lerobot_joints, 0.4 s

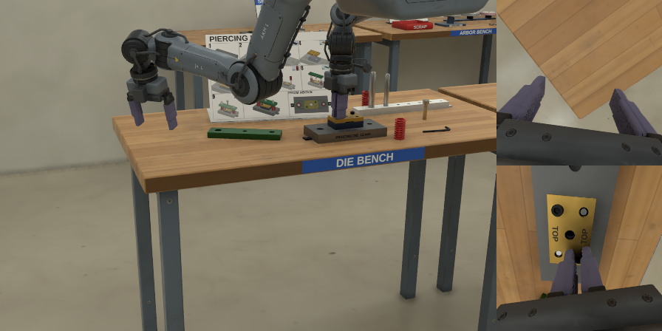R joints 65 40 -91 89 -70 -19 46, 464 -233 74, 1 0 -100, -100 1 -1, 12. L joints 25 -2 14 79 36 -101 71, 559 318 117, 11 -22 -97, -88 -48 1, 94. Torso joints 611. Base. Camera -956 1050 566, 78 -53 -32, -56 -83 -1
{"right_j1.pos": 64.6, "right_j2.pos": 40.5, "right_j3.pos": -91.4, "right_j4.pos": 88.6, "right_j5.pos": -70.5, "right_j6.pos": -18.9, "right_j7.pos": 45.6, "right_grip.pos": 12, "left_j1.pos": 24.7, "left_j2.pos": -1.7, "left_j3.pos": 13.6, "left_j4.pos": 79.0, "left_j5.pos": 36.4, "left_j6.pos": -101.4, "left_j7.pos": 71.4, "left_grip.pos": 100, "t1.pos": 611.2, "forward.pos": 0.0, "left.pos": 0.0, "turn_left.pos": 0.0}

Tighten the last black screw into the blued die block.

{"right_j1.pos": 59.4, "right_j2.pos": 40.3, "right_j3.pos": -83.1, "right_j4.pos": 87.5, "right_j5.pos": -74.8, "right_j6.pos": -22.0, "right_j7.pos": 92.8, "right_grip.pos": 0, "left_j1.pos": 24.7, "left_j2.pos": -1.8, "left_j3.pos": 13.6, "left_j4.pos": 79.1, "left_j5.pos": 36.5, "left_j6.pos": -101.4, "left_j7.pos": 71.4, "left_grip.pos": 100, "t1.pos": 611.3, "forward.pos": 0.0, "left.pos": 0.1, "turn_left.pos": 0.0}
